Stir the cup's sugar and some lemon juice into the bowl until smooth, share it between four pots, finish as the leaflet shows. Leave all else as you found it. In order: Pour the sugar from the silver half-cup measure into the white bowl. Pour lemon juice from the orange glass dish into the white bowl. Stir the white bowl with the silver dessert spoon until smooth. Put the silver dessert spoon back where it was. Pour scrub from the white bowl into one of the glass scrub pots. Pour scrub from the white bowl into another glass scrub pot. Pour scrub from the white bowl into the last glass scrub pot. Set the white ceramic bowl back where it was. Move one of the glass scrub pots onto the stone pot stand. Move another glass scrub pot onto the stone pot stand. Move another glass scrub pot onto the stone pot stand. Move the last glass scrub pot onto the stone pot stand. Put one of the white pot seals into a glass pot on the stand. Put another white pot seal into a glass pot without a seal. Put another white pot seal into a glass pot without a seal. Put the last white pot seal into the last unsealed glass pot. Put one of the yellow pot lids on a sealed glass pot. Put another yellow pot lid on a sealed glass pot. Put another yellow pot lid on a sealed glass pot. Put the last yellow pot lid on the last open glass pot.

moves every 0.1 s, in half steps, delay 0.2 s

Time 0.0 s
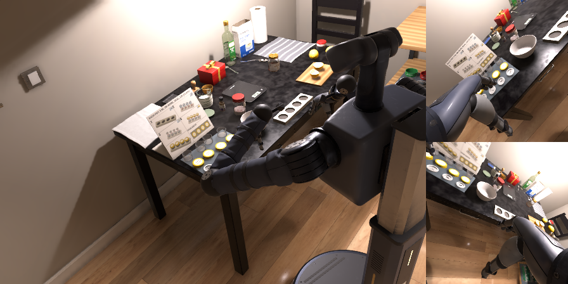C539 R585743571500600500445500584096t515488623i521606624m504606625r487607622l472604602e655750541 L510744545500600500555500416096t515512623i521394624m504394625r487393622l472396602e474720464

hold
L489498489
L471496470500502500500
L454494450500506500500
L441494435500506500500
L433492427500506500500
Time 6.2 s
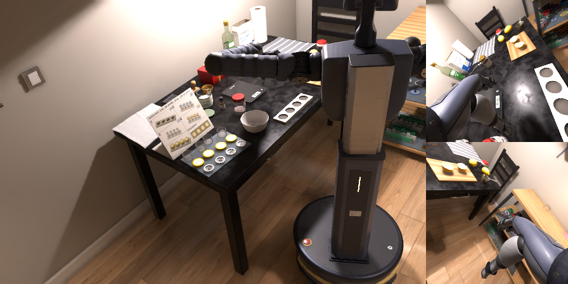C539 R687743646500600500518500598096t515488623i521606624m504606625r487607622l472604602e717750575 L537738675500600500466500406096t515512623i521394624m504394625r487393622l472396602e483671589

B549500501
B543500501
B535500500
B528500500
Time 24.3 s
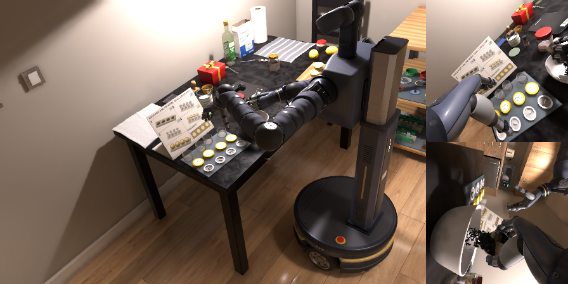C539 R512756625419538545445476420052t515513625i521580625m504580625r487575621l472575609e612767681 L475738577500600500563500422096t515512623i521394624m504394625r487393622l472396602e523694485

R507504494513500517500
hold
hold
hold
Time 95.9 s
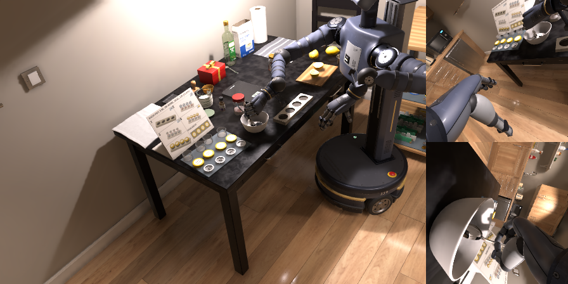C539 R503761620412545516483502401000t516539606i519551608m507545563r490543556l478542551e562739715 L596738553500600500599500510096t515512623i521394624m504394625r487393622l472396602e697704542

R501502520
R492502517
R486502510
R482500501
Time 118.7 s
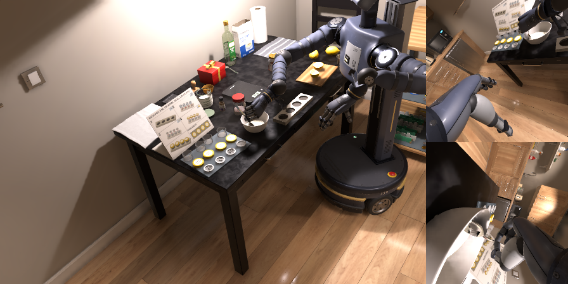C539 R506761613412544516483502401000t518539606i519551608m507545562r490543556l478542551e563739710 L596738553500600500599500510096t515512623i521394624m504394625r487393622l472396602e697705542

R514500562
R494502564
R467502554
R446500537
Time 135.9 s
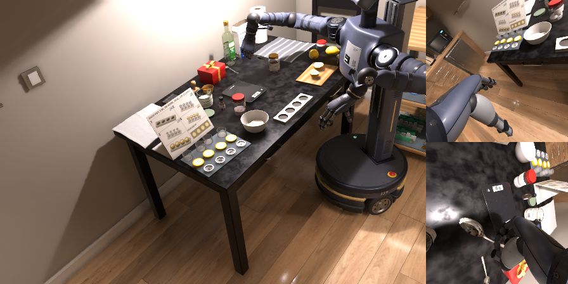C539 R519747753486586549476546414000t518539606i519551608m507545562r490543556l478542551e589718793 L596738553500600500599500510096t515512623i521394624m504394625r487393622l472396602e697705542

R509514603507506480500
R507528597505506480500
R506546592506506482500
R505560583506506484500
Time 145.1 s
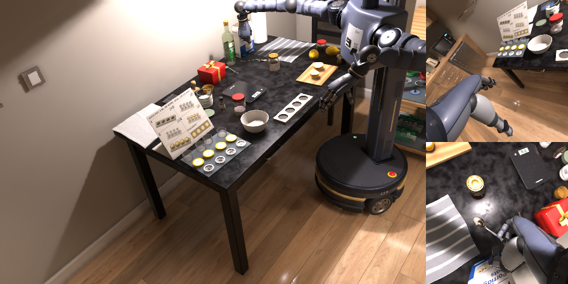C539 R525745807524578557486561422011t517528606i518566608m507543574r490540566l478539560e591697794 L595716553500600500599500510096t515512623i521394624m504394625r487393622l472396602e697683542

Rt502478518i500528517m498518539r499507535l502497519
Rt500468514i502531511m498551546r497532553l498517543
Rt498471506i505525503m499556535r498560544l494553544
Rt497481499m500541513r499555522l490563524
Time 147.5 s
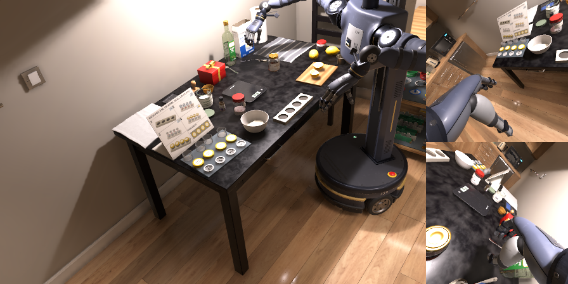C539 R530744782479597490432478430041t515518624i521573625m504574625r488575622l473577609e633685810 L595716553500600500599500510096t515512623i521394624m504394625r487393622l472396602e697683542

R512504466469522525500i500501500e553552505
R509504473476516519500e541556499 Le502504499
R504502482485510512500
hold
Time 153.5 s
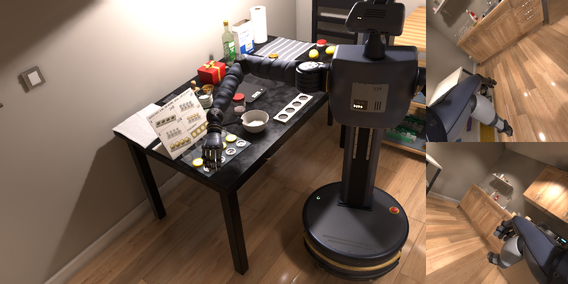C539 R472744507496583445493444417040t515519624i521574625m504574626r488575622l473577609e508697621 L687716430500600500550500586096t515512623i521394624m504394625r487393622l472396602e755683506

B573500500
B572500500
B570500501
B568500501
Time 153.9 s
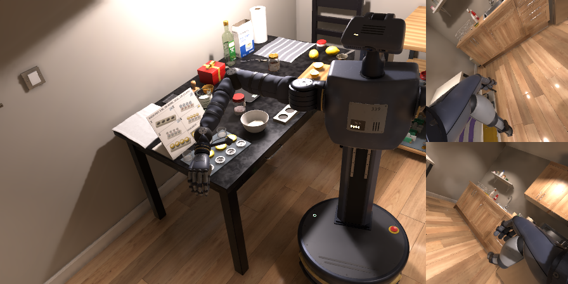C539 R460744472496583445493444417040t515519624i521574625m504574626r488575622l473577609e494697584 L674716396500600500550500586096t515512623i521394624m504394625r487393622l472396602e741683468

B566500500
B563500500
B560500500
B557500500
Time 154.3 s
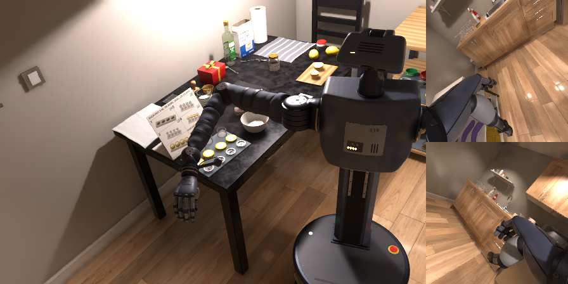C539 R450744445496583445493444417040t515519624i521574625m504574626r488575622l473577609e484697556 L664716368500600500550500587096t515512623i521394624m504394625r487393622l472396602e732683441

B554500500
B551500501
B547500501
B542500500
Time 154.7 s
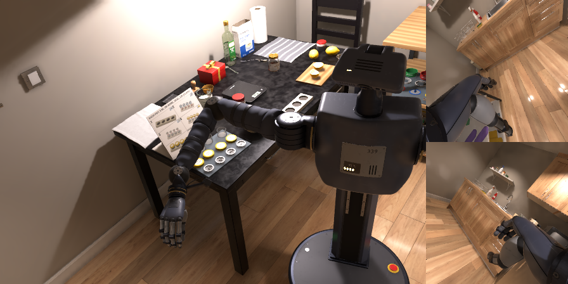C539 R442744424496583445493444417040t515519624i521574625m504574626r488575622l473577609e478697539 L657716348500600500550500587096t515512623i521394624m504394625r487393622l472396602e725683424

B538500500
B533500500
B529500500
B524500500
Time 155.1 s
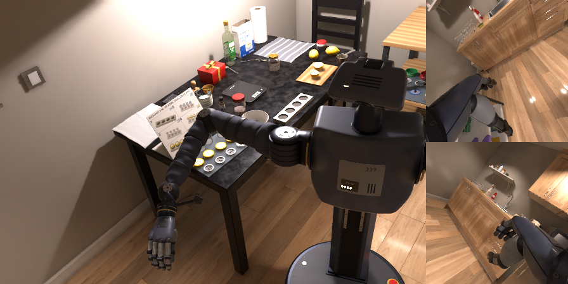C539 R435744404496583445494444417040t515519624i521574625m504574626r488575622l473577609e470697518 L650716328500600500550500587096t515512623i521394624m504394625r487393622l472396602e718683403

B519500500
B514500500
B509500500
hold
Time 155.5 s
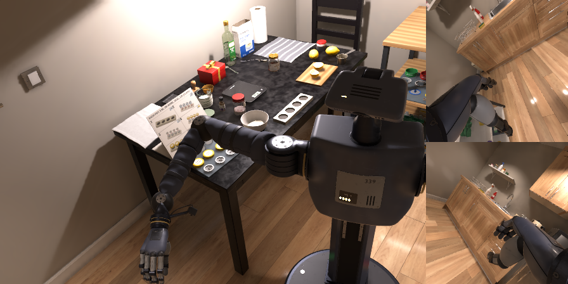C539 R432744396496583445494445417040t515519624i521574625m504574626r488575622l473577609e467697511 L646716320500600500550500587096t515512623i521394624m504394625r487393622l472396602e715683396

B501500497
B500500492
B500500485
B500500478
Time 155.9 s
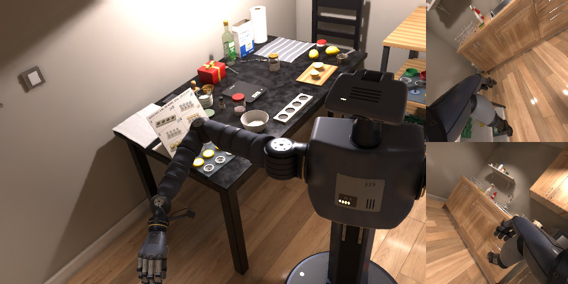C539 R431744394496583445493444417040t515519624i521574625m504574626r488575622l473577609e467697509 L645716318500600500550500587096t515512623i521394624m504394625r487393622l472396602e714683394

R499500502 B500500471
B500500464
B500500458
L498500501 B500500453
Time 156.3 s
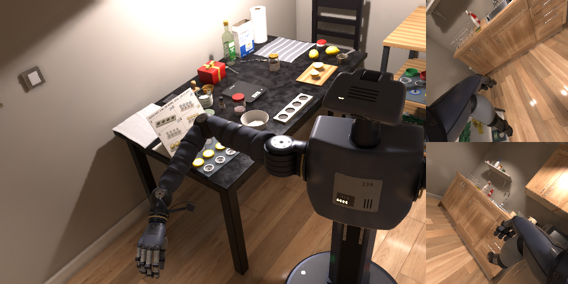C539 R428744404492583445488444418040t515519624i521574625m504574626r488575622l473577609e470697517 L637716314500600500555500583096t515512623i521394624m504394625r487393622l472396602e710683386

L498500499 B500500448
B500500442
R501500502 B500500437
B500500433
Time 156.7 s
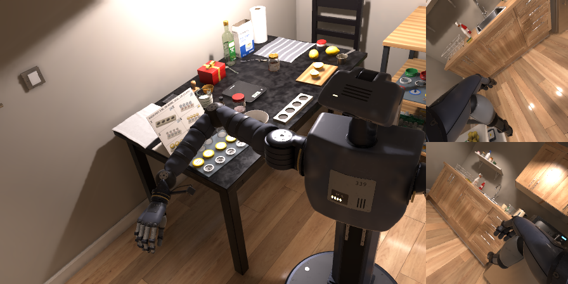C539 R422744431484583447475444421040t515519624i521574625m504574626r488575622l473577609e484697537 L614716308500600500568500573096t515512623i521394624m504394625r487393622l472396602e696684364

B500500429
B500500426
L498500501 B500500422
B500500420
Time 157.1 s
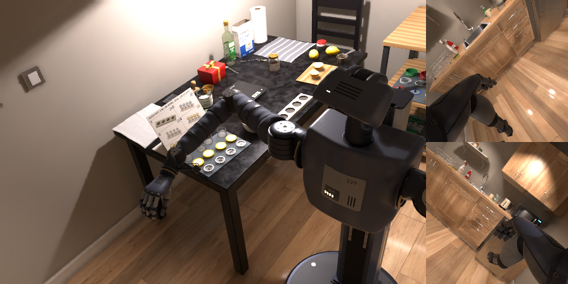C539 R421744461474583451461444426040t515519624i521574625m504574626r488575622l473577609e499697553 L587716306500600500580500560096t515512623i521394624m504394625r487393622l472396602e680684349

R501500502 B500500418
B500500417
B500500415
B500500415
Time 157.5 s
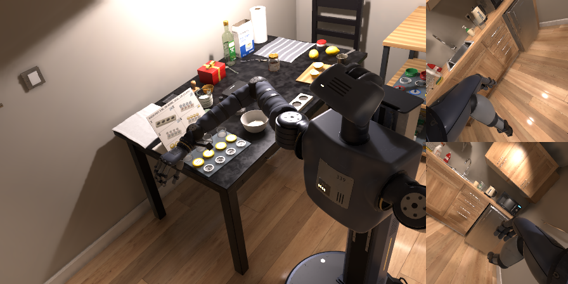C539 R429744506462583459443444439040t515519624i521574625m504574626r488575622l473577609e533697575 L548716312500600500593500536096t515512623i521394624m504394625r487393622l472396602e645684326

B500500415
B500500416
B500500417
B500500419
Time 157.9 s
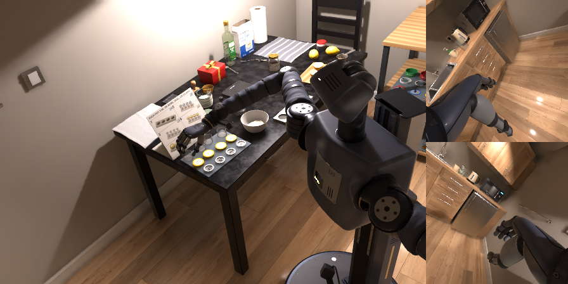C539 R445744541454583469431444454040t515519624i521574625m504574626r488575622l473577609e557697584 L517716325500600500599500514096t515512623i521394624m504394625r487393622l472396602e619684318

B500500421
B500500424
B500500428
B500500433
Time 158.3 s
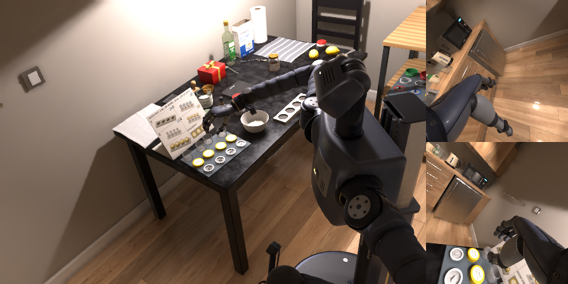C539 R475744577447583483421444474040t515519624i521574625m504574626r488575622l473577609e598697587 L485716349500600500599500487096t515512623i521394624m504394625r487393622l472396602e577684315

B500500437
B500500441
R498500501 L501500498 B500500446
B500500452
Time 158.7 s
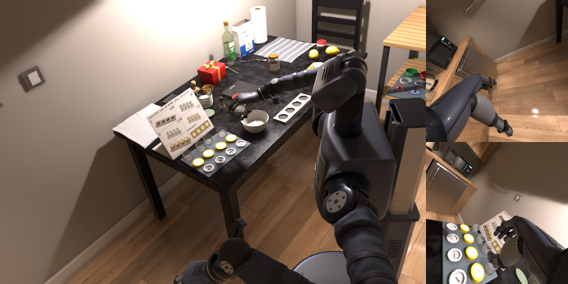C539 R498744595445583492418444489040t515519624i521574625m504574626r488575622l473577609e618697584 L468716370500600500595500469096t515512623i521394624m504394625r487393622l472396602e556684318

B500500458
R499500498 B500500464
B500500470
B500500477
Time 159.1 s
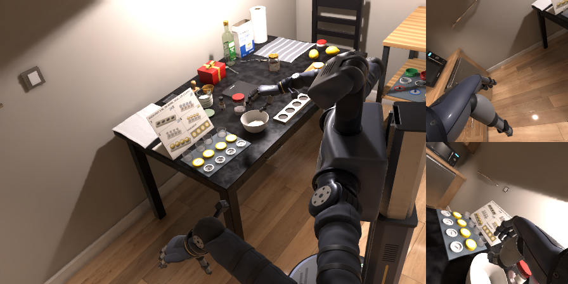C539 R520744607444583501417444501040t515519624i521574625m504574626r488575622l473577609e637697579 L457716388500600500590500455096t515512623i521394624m504394625r487393622l472396602e537684324

R498498499 B500500484
L501500498 B500500491
R498500499
hold
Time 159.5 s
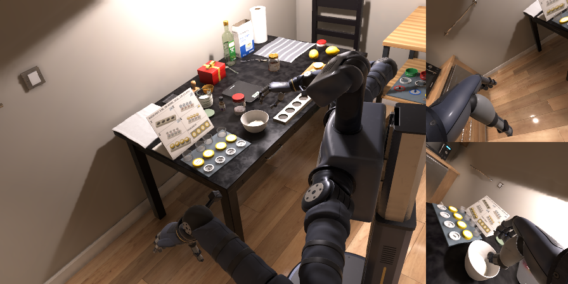C539 R532744612445583505417444508040t515519624i521574625m504574626r488575622l473577609e646697575 L453716398500600500586500449096t515512623i521394624m504394625r487393622l472396602e528684329

hold
hold
hold
hold
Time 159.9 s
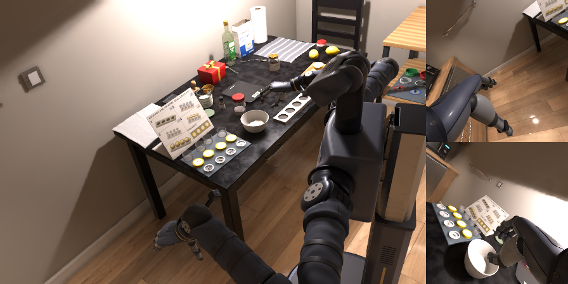C539 R532744612445583505417444508040t515519624i521574625m504574626r488575622l473577609e647697575 L453716399500600500586500448096t515512623i521394624m504394625r487393622l472396602e527683329

hold
hold
hold
hold
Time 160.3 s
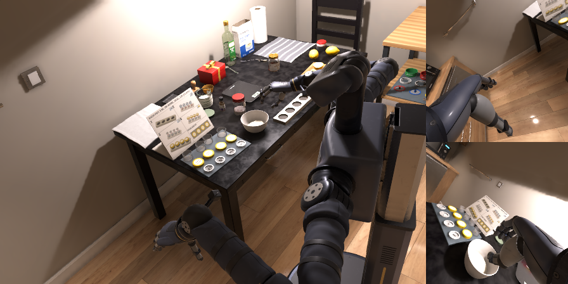C539 R532744612445583505417444508040t515519624i521574625m504574626r488575622l473577609e647697575 L453716399500600500586500449096t515512623i521394624m504394625r487393622l472396602e527683329

hold
hold
hold
hold
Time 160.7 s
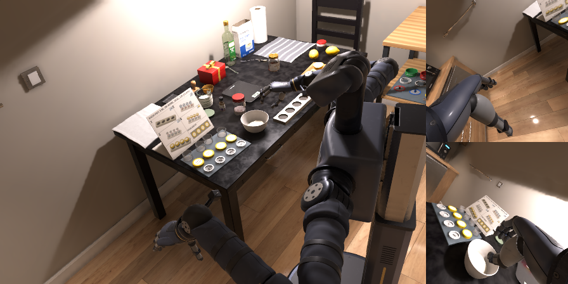C539 R532744612445583505417444508040t515519624i521574625m504574626r488575622l473577609e647697575 L453716399500600500586500449096t515512623i521394624m504394625r487393622l472396602e528683329

hold
hold
hold
hold
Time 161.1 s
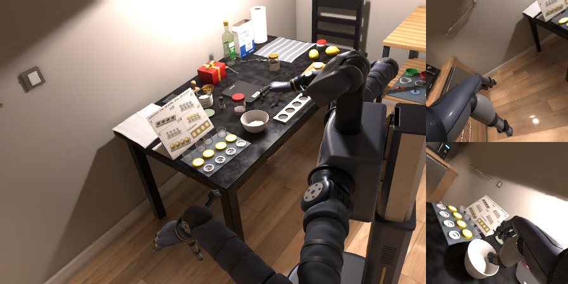C539 R532744612445583505417444508040t515519624i521574625m504574626r488575622l473577609e647697575 L453716399500600500586500449096t515512623i521394624m504394625r487393622l472396602e528683329

hold
hold
hold
hold
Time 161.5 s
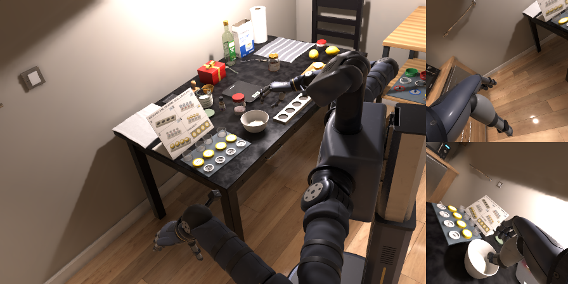C539 R532744612445583505417444508040t515519624i521574625m504574626r488575622l473577609e647697575 L453716399500600500586500449096t515512623i521394624m504394625r487393622l472396602e528683329

hold
hold
hold
hold
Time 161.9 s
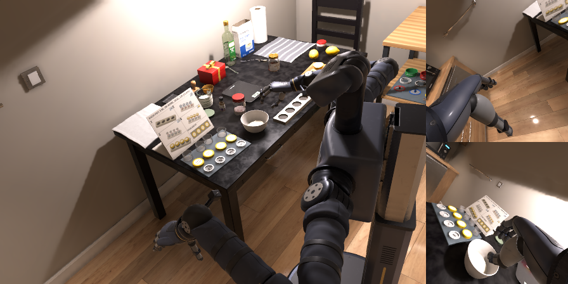C539 R532744612445583505417444508040t515519624i521574625m504574626r488575622l473577609e647697575 L453716399500600500586500449096t515512623i521394624m504394625r487393622l472396602e527683329

hold
hold
hold
hold
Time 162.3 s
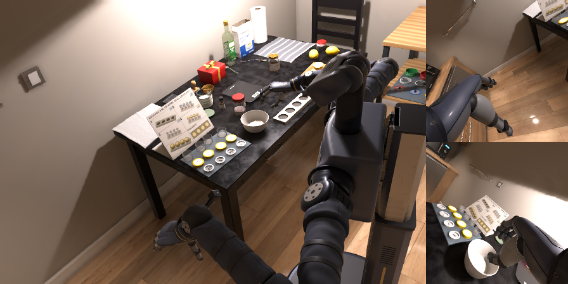C539 R532744612445583505417444508040t515519624i521574625m504574626r488575622l473577609e647697575 L453716399500600500586500449096t515512623i521394624m504394625r487393622l472396602e527683329

hold
hold
hold
hold
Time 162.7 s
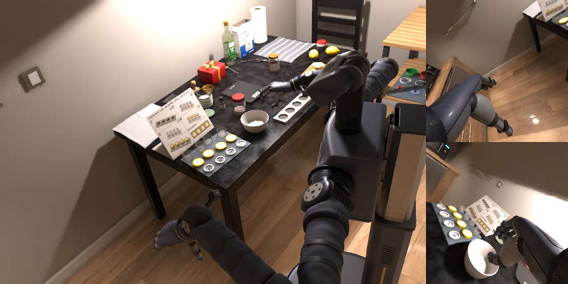C539 R532744612445583505417444508040t515519624i521574625m504574626r488575622l473577609e647697575 L453716399500600500586500449096t515512623i521394624m504394625r487393622l472396602e527683329

hold
hold
hold
hold
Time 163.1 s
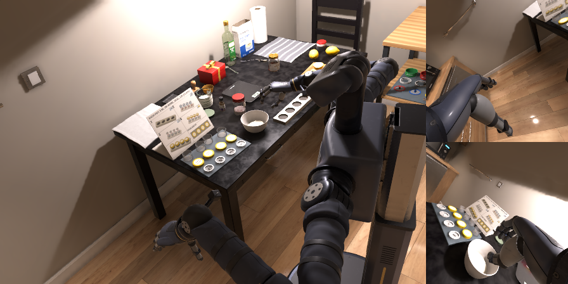C539 R532744612445583505417444508040t515519624i521574625m504574626r488575622l473577609e647697575 L453716399500600500586500449096t515512623i521394624m504394625r487393622l472396602e528683329

hold
hold
hold
hold
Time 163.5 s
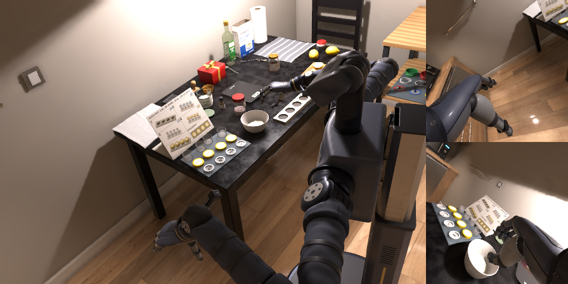C539 R532744612445583505417444508040t515519624i521574625m504574626r488575622l473577609e647697575 L453716399500600500586500449096t515512623i521394624m504394625r487393622l472396602e528683329

hold
hold
hold
hold
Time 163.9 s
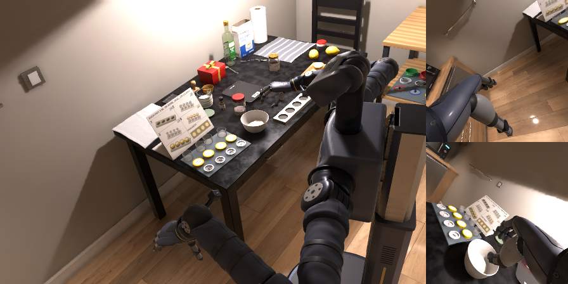C539 R532744612445583505417444508040t515519624i521574625m504574626r488575622l473577609e647697575 L453716399500600500586500449096t515512623i521394624m504394625r487393622l472396602e528683329

hold
hold
hold
hold
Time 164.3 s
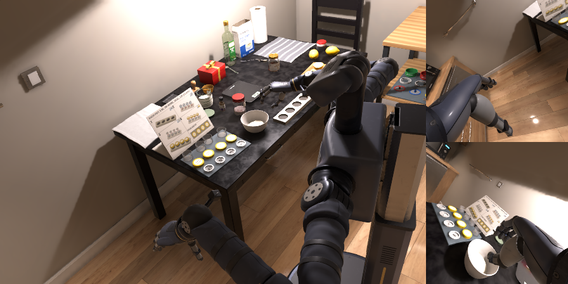C539 R532744612445583505417444508040t515519624i521574625m504574626r488575622l473577609e647697575 L453716399500600500586500449096t515512623i521394624m504394625r487393622l472396602e528683329

hold
hold
hold
hold
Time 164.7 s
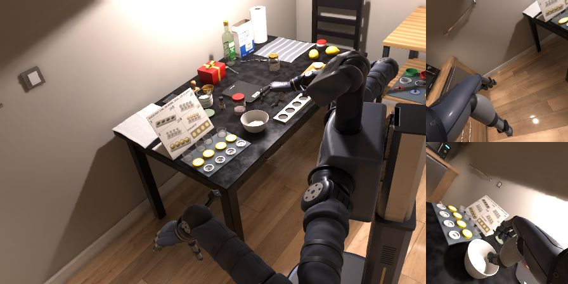C539 R532744612445583505417444508040t515519624i521574625m504574626r488575622l473577609e647697575 L453716399500600500586500449096t515512623i521394624m504394625r487393622l472396602e527683329

hold
hold
hold
hold
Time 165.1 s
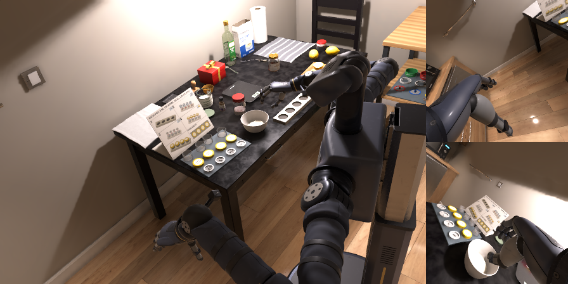C539 R532744612445583505417444508040t515519624i521574625m504574626r488575622l473577609e647697575 L453716399500600500586500449096t515512623i521394624m504394625r487393622l472396602e527683329

hold
hold
hold
hold
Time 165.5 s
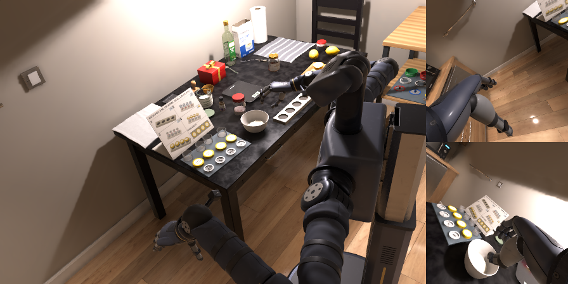C539 R532744612445583505417444508040t515519624i521574625m504574626r488575622l473577609e647697575 L453716399500600500586500449096t515512623i521394624m504394625r487393622l472396602e527683329

hold
hold
hold
hold
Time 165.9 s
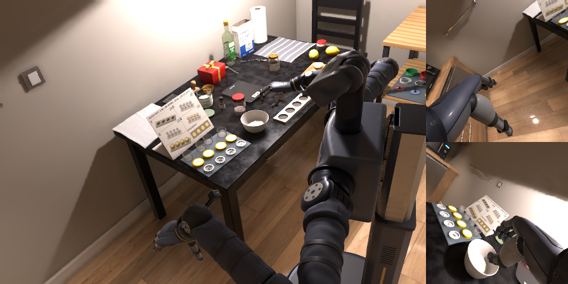C539 R532744612445583505417444508040t515519624i521574625m504574626r488575622l473577609e647697575 L453716399500600500586500449096t515512623i521394624m504394625r487393622l472396602e527683329

hold
hold
hold
hold
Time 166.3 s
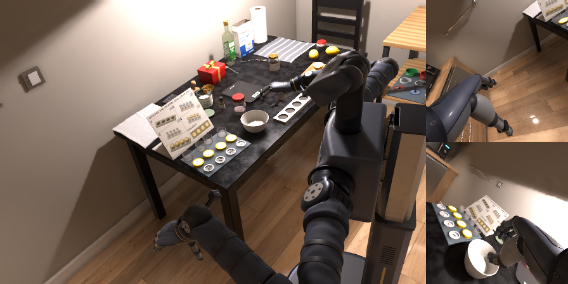C539 R532744612445583505417444508040t515519624i521574625m504574626r488575622l473577609e647697575 L453716399500600500586500449096t515512623i521394624m504394625r487393622l472396602e527683329

hold
hold
hold
hold
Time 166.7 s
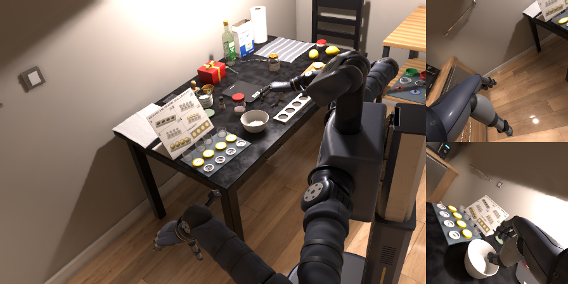C539 R532744612445583505417444508040t515519624i521574625m504574626r488575622l473577609e647697575 L453716399500600500586500449096t515512623i521394624m504394625r487393622l472396602e527683329

hold
hold
hold
hold
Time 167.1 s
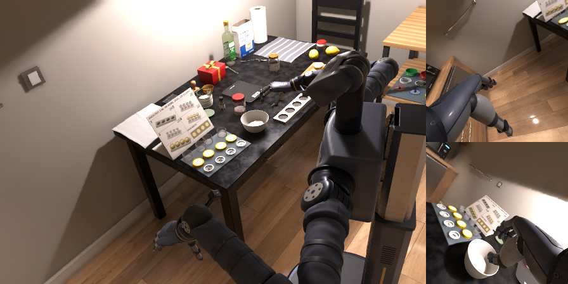C539 R532744612445583505417444508040t515519624i521574625m504574626r488575622l473577609e647697575 L453716399500600500586500449096t515512623i521394624m504394625r487393622l472396602e527683329

hold
hold
hold
R503522503500502500500
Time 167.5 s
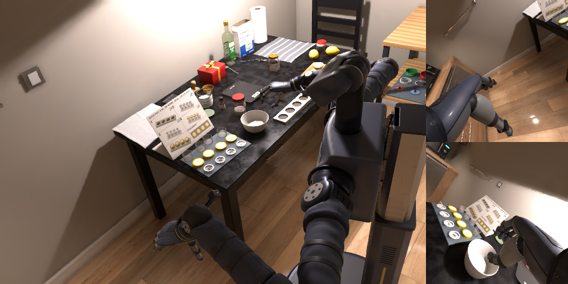C539 R532744612445583505417444508040t515519624i521574625m504574626r488575622l473577609e647697575 L453716399500600500586500449096t515512623i521394624m504394625r487393622l472396602e527683329

R503548505e501540496
R504566509500504500500e497560495 L501500502
R504574509501504502500e496566491
R503560505e494552493
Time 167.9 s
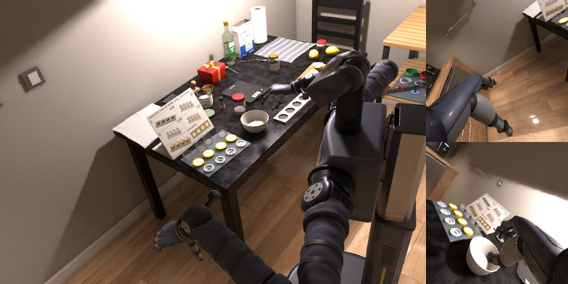C539 R533749612445583506417445509040t515519624i521574625m504574626r488575622l473577609e646701574 L453716398500600500586500449096t515512623i521394624m504394625r487393622l472396602e528683329

R500536500e497532495
R499516498e496516499 L499500498
Re501504498
hold
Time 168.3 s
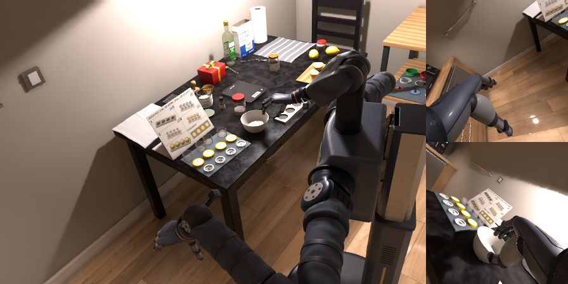C539 R533761614444583507418444510040t515519624i521574625m504574626r488575622l473577609e645712573 L453716399500600500586500448096t515512623i521394624m504394625r487393622l472396602e527683329

hold
hold
hold
hold
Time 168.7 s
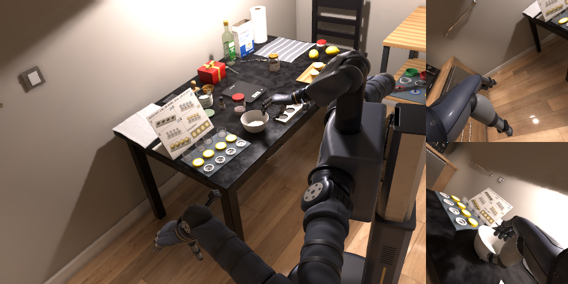C539 R533762614444583507418444510040t515519624i521574625m504574626r488575622l473577609e645713573 L453716399500600500586500449096t515512623i521394624m504394625r487393622l472396602e527683329

hold
hold
hold
hold
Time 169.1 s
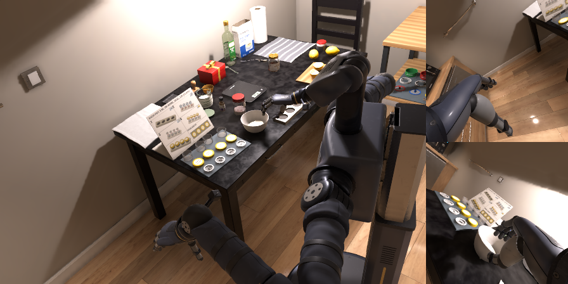C539 R533762614444583507418444510040t515519624i521574625m504574626r488575622l473577609e645713573 L453716399500600500586500449096t515512623i521394624m504394625r487393622l472396602e527683329

hold
hold
hold
hold
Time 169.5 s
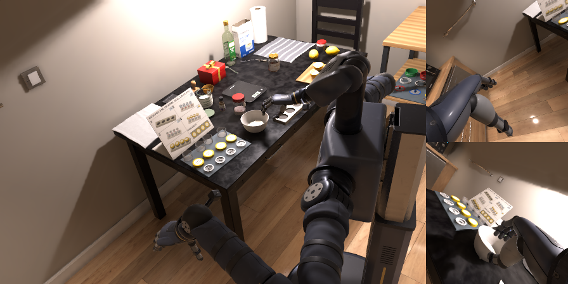C539 R533762614444583507418444510040t515519624i521574625m504574626r488575622l473577609e645712573 L453716399500600500586500449096t515512623i521394624m504394625r487393622l472396602e527683329

hold
Re499514496
Re501528489
Re502534485
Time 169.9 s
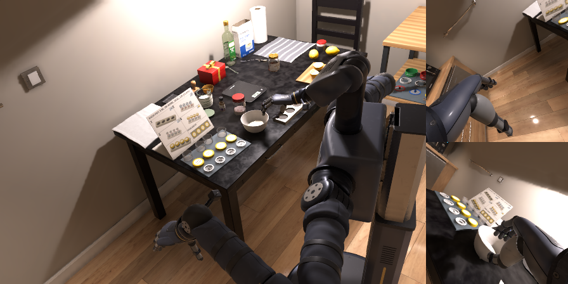C539 R533762614444583507418444510040t515519624i521574625m504574626r488575622l473577609e645714572 L453716399500600500586500449096t515512623i521394624m504394625r487393622l472396602e527683329

Re502536483
Re501540481
Re497544482
R498504501e494540485
